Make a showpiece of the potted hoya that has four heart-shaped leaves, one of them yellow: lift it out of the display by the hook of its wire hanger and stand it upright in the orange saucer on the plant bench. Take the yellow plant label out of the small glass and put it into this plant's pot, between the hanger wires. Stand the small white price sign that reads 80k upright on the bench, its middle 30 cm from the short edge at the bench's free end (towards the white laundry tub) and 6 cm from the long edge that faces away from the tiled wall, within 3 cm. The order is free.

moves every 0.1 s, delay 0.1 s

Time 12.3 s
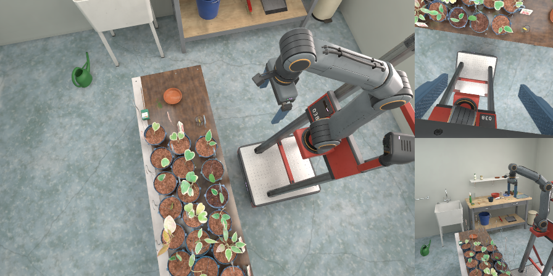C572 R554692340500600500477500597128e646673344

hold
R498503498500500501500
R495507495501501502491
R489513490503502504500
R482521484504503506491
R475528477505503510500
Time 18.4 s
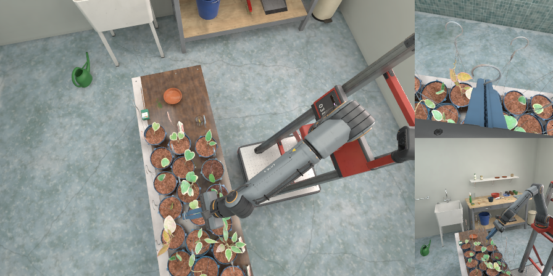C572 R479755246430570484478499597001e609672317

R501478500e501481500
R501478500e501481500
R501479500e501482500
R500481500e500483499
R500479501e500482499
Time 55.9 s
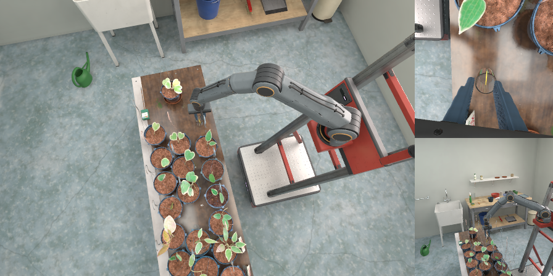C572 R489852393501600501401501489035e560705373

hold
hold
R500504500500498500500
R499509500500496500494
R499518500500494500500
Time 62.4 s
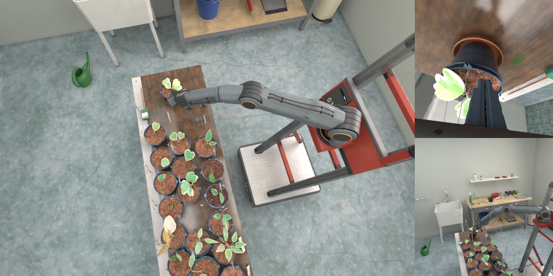C572 R440859437460577550422501437000e551743377

hold
hold
hold
R501498499
R503494496
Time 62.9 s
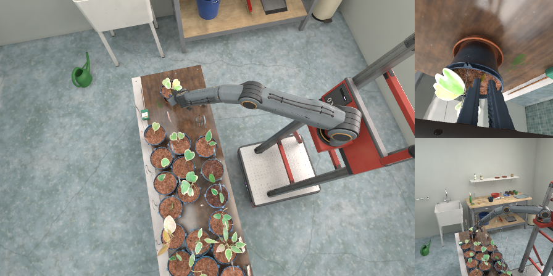C572 R440859437460577550422501437013e551743377

R506487492
R509479487
R514473482500500500511
R519470476
R522469472500500499524
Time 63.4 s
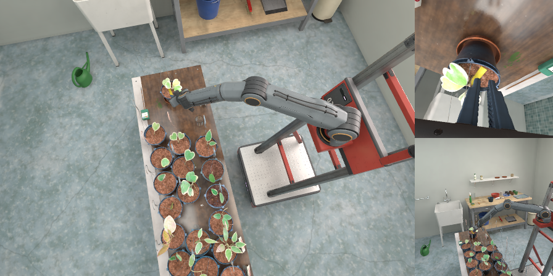C572 R445849431460577550423501437013e552729375

R523469470
R523471472499501499509
R521475474
R516481481500501500503
R511488487
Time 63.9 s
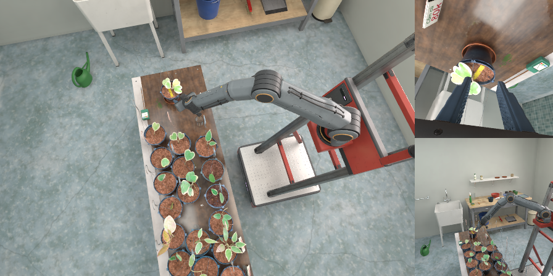C572 R456834416460577550422500437050e558706367

R506493493500500499500
hold
hold
hold
hold
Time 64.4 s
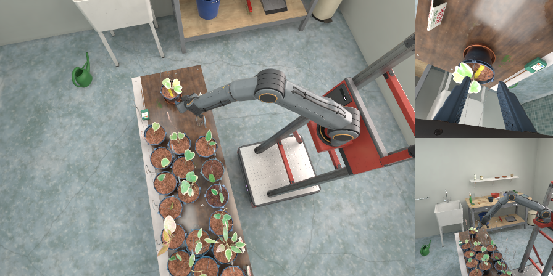C572 R458831414460577550422501437050e560701365

hold
hold
hold
hold
hold
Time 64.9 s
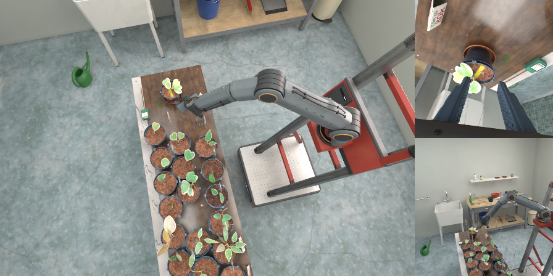C572 R458831414460577550422501437050e560701365

hold
hold
hold
hold
hold
